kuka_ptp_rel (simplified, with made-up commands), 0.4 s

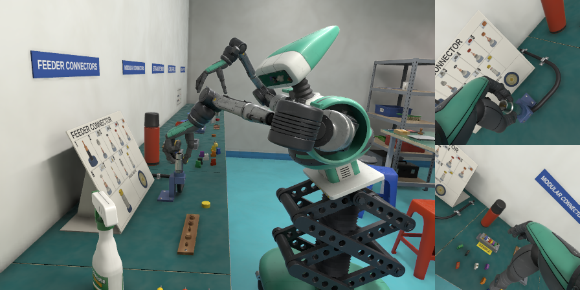R joints 148 81 -73 121 -84 101 -140, 464 -305 988, 0 1 -100, 100 0 0, 96, tips 15 -12 123, 21 106 124, 4 106 125, -13 107 122, -28 104 102. L joints 131 54 -95 120 72 -69 52, 574 110 795, 0 3 -100, -95 31 1, 18, tips 17 -31 124, 23 -64 125, 6 -64 124, -10 -41 63, -21 -40 57. Torso joints 46. Camera 519 1041 1075, -7 -97 -24, -100 6 5

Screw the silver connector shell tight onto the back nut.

R: PTP_REL {A1 0.15, A2 -0.09, A3 0.12, A4 -0.09, A5 0.08, A6 0.17, A7 0.02}
L: PTP_REL {A1 -6.15, A2 -0.04, A3 5.37, A4 -13.71, A5 32.33, A6 4.58, A7 -64.08}
L: GRIP(2.6)
L: SET_thumb({thumb_x -1.7, thumb_y 4.6, thumb_z 3.6})
L: SET_index({index_x 1.0, index_y -0.7, index_z 0.8})
L: SET_middle({middle_x -0.7, middle_y -1.9, middle_z 1.5})
L: SET_ring({ring_x 0.1, ring_y 0.1, ring_z -2.8})
L: SET_little({little_x -0.6, little_y 0.0, little_z -1.6})
